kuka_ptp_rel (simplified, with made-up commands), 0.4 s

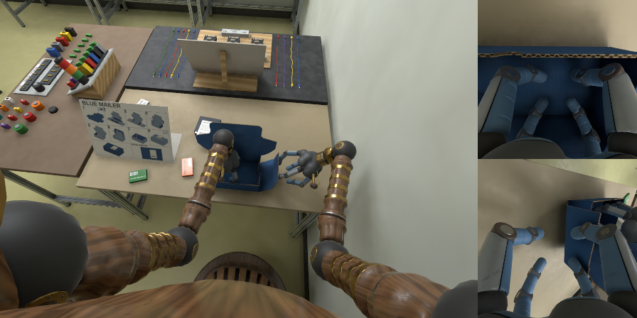R joints -12 11 24 80 36 -100 -57, 595 -128 85, -4 66 -75, 68 57 47, 74, tips 0 -47 179, 47 0 179, 0 47 179, -47 0 179. L joints -37 8 31 84 -5 -92 -35, 580 153 19, -1 1 -100, -75 66 2, 65, tips 0 46 178, 41 1 176, 1 -38 176, -41 0 177. Torso joints 571. Base. Camera 97 10 1019, 49 8 -87, 16 -99 0

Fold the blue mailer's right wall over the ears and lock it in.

R: PTP_REL {A1 -1.20, A2 0.20, A3 0.52, A4 -3.79, A5 7.99, A6 1.55, A7 -0.57}
R: GRIP(74.7)
L: GRIP(71.6)
